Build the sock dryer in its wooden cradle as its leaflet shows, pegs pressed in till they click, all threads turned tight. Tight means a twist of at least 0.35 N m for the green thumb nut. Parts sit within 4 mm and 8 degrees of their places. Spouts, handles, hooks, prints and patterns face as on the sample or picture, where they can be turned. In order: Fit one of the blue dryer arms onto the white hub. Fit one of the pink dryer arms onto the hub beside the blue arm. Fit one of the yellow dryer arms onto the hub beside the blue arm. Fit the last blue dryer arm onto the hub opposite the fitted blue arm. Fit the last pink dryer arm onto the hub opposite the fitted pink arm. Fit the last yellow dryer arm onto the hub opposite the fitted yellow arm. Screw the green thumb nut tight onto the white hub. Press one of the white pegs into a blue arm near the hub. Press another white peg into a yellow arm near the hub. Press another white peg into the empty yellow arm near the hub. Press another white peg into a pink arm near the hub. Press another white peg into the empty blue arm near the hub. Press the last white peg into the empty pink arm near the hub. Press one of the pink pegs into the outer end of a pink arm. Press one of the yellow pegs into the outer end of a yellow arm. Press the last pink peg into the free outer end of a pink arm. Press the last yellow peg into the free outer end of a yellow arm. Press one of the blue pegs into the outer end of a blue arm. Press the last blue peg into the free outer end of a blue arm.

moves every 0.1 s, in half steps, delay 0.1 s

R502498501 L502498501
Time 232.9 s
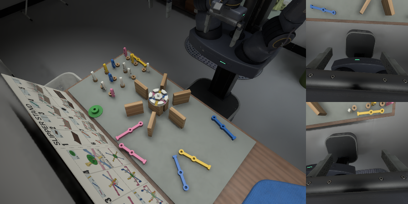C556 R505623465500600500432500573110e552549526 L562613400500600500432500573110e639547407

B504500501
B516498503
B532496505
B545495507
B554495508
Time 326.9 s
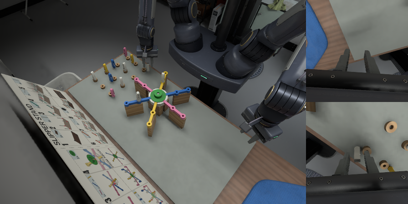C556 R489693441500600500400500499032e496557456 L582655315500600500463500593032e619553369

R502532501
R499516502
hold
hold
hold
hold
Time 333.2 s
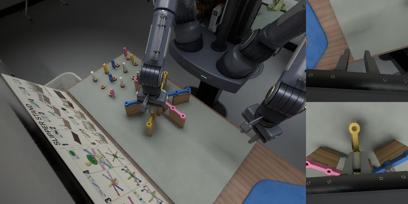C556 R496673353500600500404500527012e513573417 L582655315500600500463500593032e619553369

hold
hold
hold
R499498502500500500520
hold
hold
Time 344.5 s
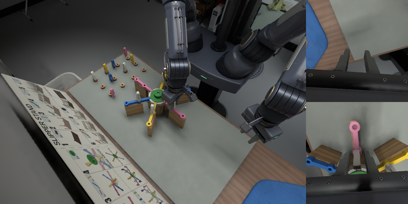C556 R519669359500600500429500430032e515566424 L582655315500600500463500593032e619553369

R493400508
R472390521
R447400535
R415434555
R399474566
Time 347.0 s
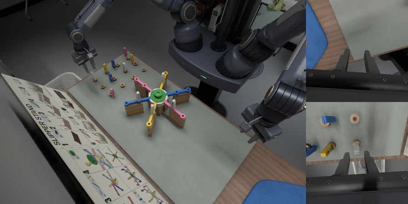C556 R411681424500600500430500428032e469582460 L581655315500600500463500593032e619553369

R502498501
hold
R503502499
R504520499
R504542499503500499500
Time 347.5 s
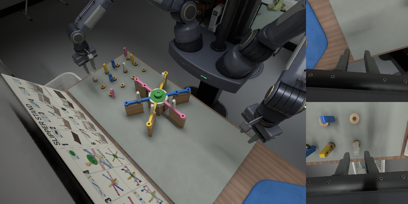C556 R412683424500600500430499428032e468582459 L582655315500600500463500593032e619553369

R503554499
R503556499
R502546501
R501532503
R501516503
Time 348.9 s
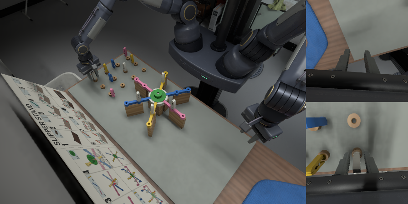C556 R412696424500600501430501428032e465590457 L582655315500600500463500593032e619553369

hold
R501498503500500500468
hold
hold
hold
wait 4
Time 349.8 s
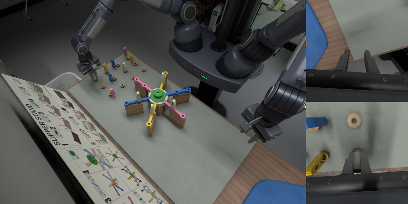C556 R412696424500600501430501428012e465590457 L582655315500600500463500593032e619553369

R502488501497502501500
R502470501
R516448495500510500500
R540430486501524498500
R567420475500540500500
R588424468500550500500
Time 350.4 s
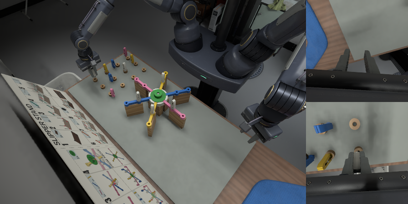C556 R417685422500600500422500437012e472578458 L581655315500600500463500593032e619553369

R605436460500556500500
R612448458501558498500
R615454457501560498500
R614460459501560498500e572452479
R617462458500562500500
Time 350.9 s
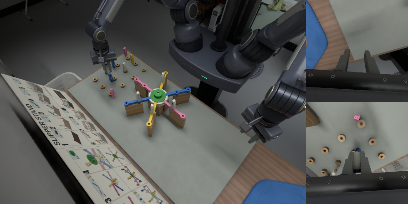C556 R445670411500600500401500483012e490561454 L582655315500600500463500593032e619553369

R620464455500564500500
R619468456501562498500
R619470456501562498500
R617472458500562500500
R619474456500564500500
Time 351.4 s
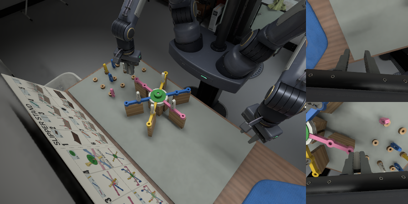C556 R476662400500600500408500538012e509552452 L582655315500600500463500593032e619553369

R619478456501564498500
R619482456501562498500
R620488455498562499500
R619496456498562499500
R610508460500560500500
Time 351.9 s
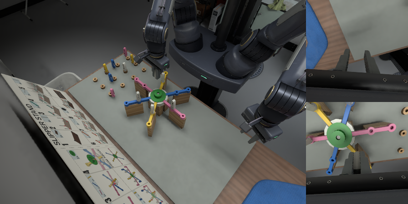C556 R507657388500600500442500582012e527550446 L582655315500600500463500593032e619553369

R595524466500552500500e570514458
R567536475498538499500e553516458
R533538488499522497500
R511530497499510497500
hold
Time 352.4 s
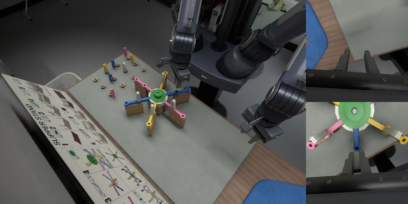C556 R525665381500600500474500597012e539553437 L582655315500600500463500593032e619553369

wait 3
R499500504
hold
hold
R499498504
hold
hold
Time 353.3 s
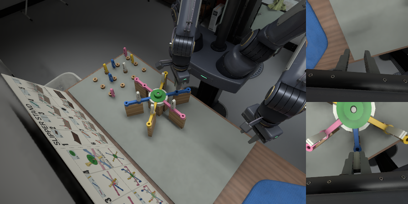C556 R525666381500600500474500597012e538553437 L582655315500600500463500593032e619553369

R499510504
R499522504499500502500
R499528504
R499524502
R499520502
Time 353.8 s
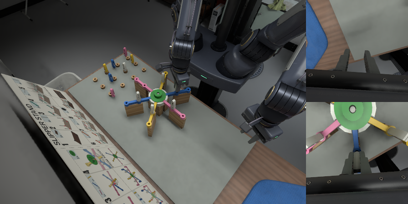C556 R525671382500600500474500597012e539555434 L582655315500600500463500593032e619553369

R499516502
R499516504
R499520504
R499524504
R499524504
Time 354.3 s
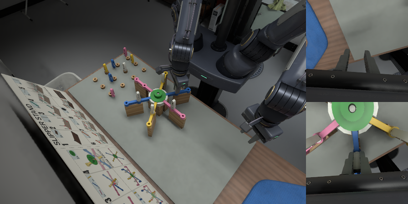C556 R525673381500600500474500597012e538556432 L582655315500600500463500593032e619553369

R499512504
R499502504
R499498504
hold
hold
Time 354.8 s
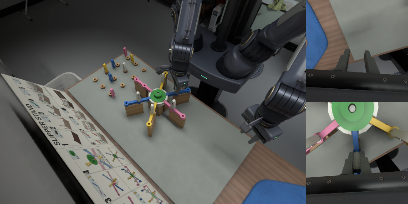C556 R525673382500600500474500597012e538556433 L582655315500600500463500593032e619553369

hold
R501498503500500500520
hold
hold
hold
R499500502
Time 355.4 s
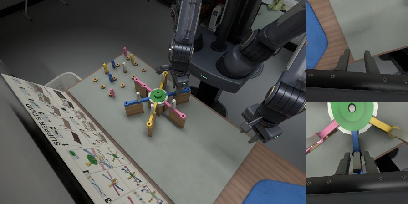C556 R525673382500600500474500597032e538556433 L582655315500600500463500593032e619553369

hold
R499496502
R501478503
R501456503
R499426502
R496404505500502500500
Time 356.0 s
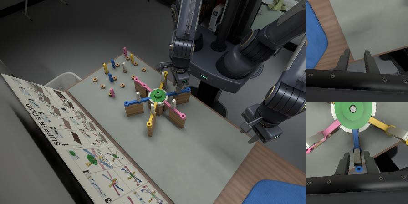C556 R525664381500600500474500597032e538553438 L582655315500600500463500593032e619553369

R484394516500508500500
R467404531500516500500
R440444556500526500500
R414488577502536501500
R403522586502540501500
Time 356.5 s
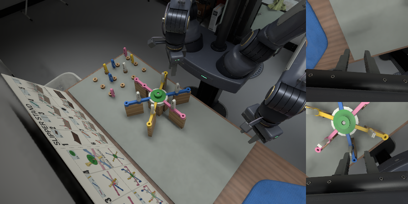C556 R513646392500600500492500600032e533546455 L582655315500600500463500593032e619553369

R403534586500540500500
R408538584500538500500
R407540586500540500500e472502508
R405540585500540500500
R406540583499540502500
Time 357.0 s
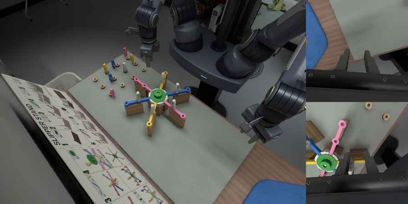C556 R488656413501600500528500596032e524546460 L582655315500600500463500593032e619553369

R407542581501538503500
R408546582502538501500
R409550580500538500500
R414554577499538502500
R425558568499534502500
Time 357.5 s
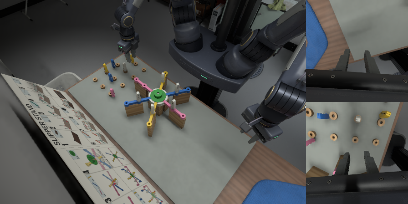C556 R464669433500600500559500581032e510551455 L582655315500600500463500593032e619553369

R440560554500526500500
R464552533500516500500
R482540517501510503500
R496520507
R501506503
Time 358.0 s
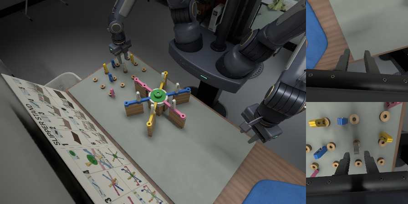C556 R454681441500600500570500571032e498558450 L582655315500600500463500593032e619553369

R502500501
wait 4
R502498501
hold
hold
hold
R499522502498500499500
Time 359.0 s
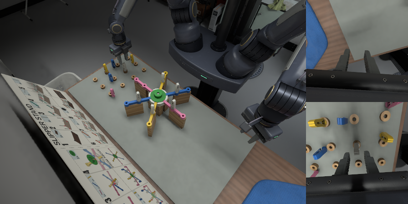C556 R455681441499600500570500571032e498558450 L582655315500600500463500593032e619553369

R499544502
R497558501
R500556500
R502546501
R501532503
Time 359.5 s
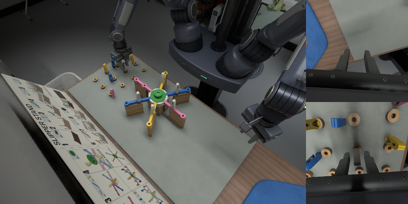C556 R454694441500600500570500571032e489565446 L582655315500600500463500593032e619553369

R501514503
hold
R502500501
hold
R500500500500500500468
hold
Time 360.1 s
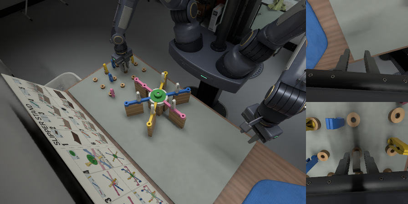C556 R454696441500600500570500571032e488567446 L582655315500600500463500593032e619553369

R501498503
R501498503
hold
hold
R502496501
R502478501
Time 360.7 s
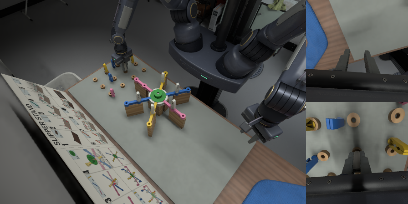C556 R454696441500600500570500571012e488567446 L582655315500600500463500593032e619553369

R504456495
R517432474
R533418450
R549416426
R560422412
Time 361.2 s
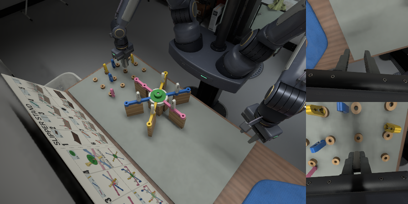C556 R460679432500600499570501571012e503557446 L582655315500600500463500593032e619553369

R565428403
R566436399
R567444398501498498500
R567450398
R562468405
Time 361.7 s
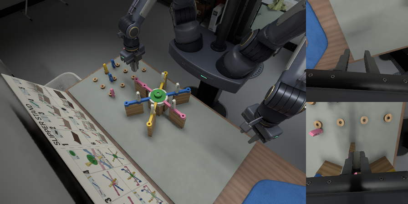C556 R478663405500600500570500572012e523552442 L582655315500600500463500593032e619553369

R555488415
R536514447
R518528476
R504522495
R499508502
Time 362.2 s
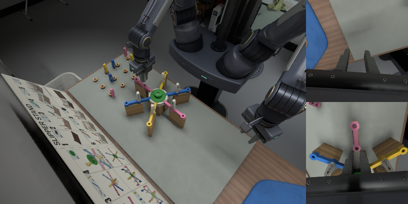C556 R486666392500600500570499571012e528556434 L582655315500600500463500593032e619553369

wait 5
R499498504
hold
hold
hold
R501510503
R501522503499502502500
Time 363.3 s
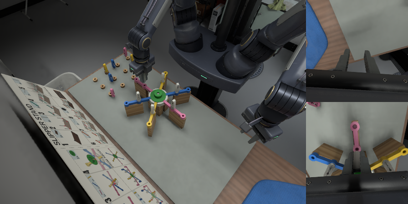C556 R486666393500600500570500572012e528556434 L582655315500600500463500593032e619553369

R501526503
R499524502
R501520503
R501516503
R501516503
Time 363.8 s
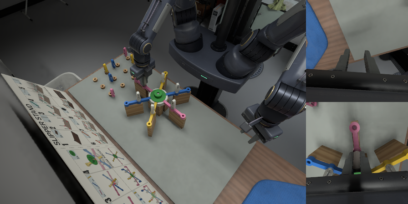C556 R486672392499600500570500571012e527558431 L582655315500600500463500593032e619553369

R501520503
R501522503
R501522503
R501512503
R501500504
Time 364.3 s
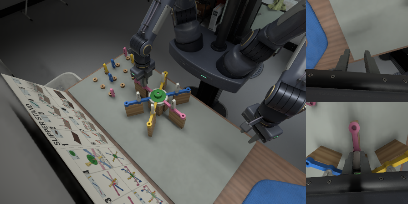C556 R486673392500600500570501571012e526558430 L582655315500600500463500593032e619553369

R501498504
hold
hold
hold
R499498502500500500520
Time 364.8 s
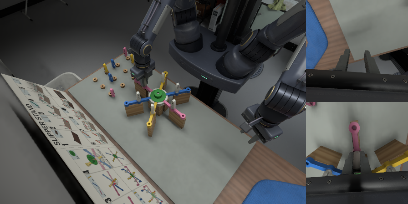C556 R486673393500600500570500571012e526558430 L582655315500600500463500593032e619553369

hold
hold
hold
hold
hold
R501496503
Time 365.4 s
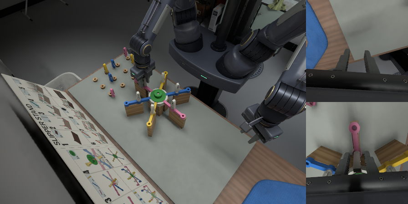C556 R486673393500600500570500571032e526558430 L582655315500600500463500593032e619553369

R501478503
R499454502
R499420502
R498400512500498500500
R484406543500494500500
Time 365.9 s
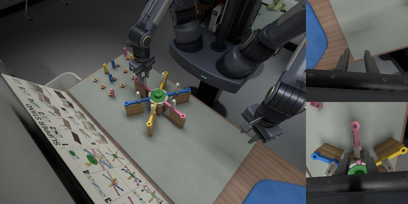C556 R486658393499600500570501571032e530553439 L582655315500600500463500593032e619553369

R467430582500490500500
R455468614500488500500
R452502623500488500500e472482573
R451524625503488499500
R453532626503488499500
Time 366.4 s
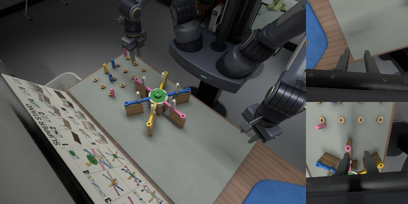C556 R474652420500600500563500578032e524546460 L582655315500600500463500593032e619553369

R454538624500488500500
R452544623500488500500
R452546621502488501500
R452550621502488501500
R456554618499488502500
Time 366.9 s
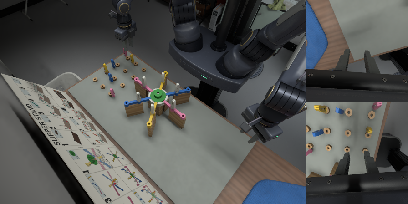C556 R462663451500600500554500584032e512548470 L582655315500600500463500593032e619553369

R456558616500488500500
R462560597502490501500
R469564583502492501500
R481556553
R491544527500498500500
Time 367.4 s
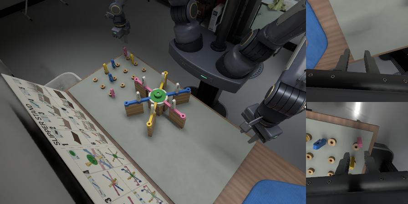C556 R452679474501600500547500588032e495555470 L581655315500600500463500593032e619553369

R499524508
R501508503
R502498501499500502500
hold
hold
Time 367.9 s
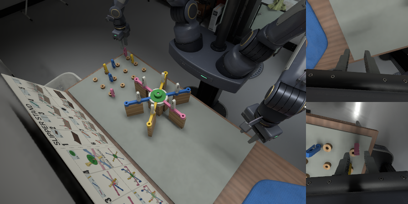C556 R452682475500600500546500589032e492557470 L582655315500600500463500593032e619553369

hold
hold
hold
R503498499
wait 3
R501522503500498500500
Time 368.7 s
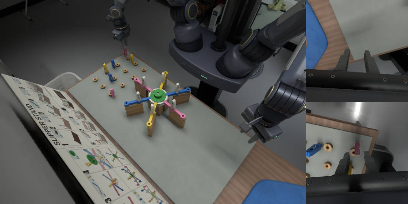C556 R452682475500600500546500589032e493556470 L582655315500600500463500593032e619553369

R501544504500496500500
R501558503
R500554500
R502546501
R501532503
